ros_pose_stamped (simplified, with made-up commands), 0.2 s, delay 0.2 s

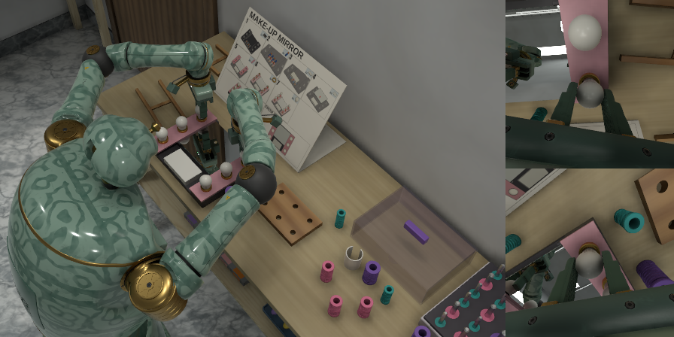R 563 87 74, 1 0 -100, -23 -97 0, 34. L 545 306 77, -1 0 -100, 21 98 0, 34. Base. Camera -25 -841 1438, 34 51 -79, 84 -55 0
right_pose: {position: {x: 0.5626, y: 0.0869, z: 0.0741}, orientation: {x: 0.993, y: -0.116, z: 0.003, w: 0.001}}
right_gripper: {position: 0.0337}
left_pose: {position: {x: 0.5454, y: 0.3057, z: 0.0766}, orientation: {x: -0.108, y: -0.994, z: -0.001, w: 0.003}}
left_gripper: {position: 0.0336}
base: {forward: 0.0000, left: 0.0000, turn_left: 0.000}

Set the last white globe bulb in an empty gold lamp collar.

right_pose: {position: {x: 0.5627, y: 0.0862, z: 0.0724}, orientation: {x: 0.923, y: -0.384, z: 0.002, w: 0.001}}
right_gripper: {position: 0.0308}
left_pose: {position: {x: 0.5445, y: 0.3052, z: 0.0748}, orientation: {x: -0.382, y: -0.924, z: 0.000, w: 0.004}}
left_gripper: {position: 0.0307}
base: {forward: -0.0001, left: -0.0001, turn_left: 0.000}
